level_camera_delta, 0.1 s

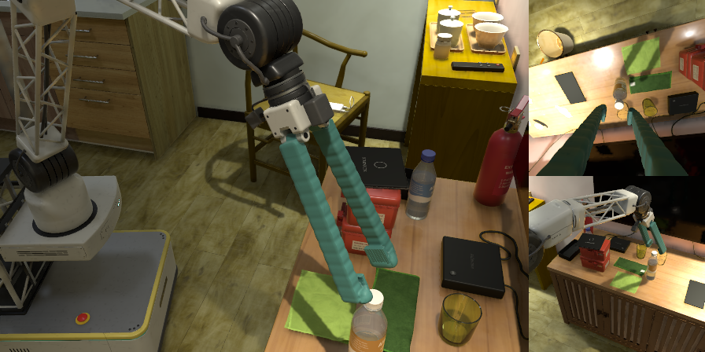R 147 568 505, 39 87 -31, 61 0 79, 65. Camera 843, -2 59 81, 100 4 0

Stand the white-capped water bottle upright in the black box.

R500499500500500499500
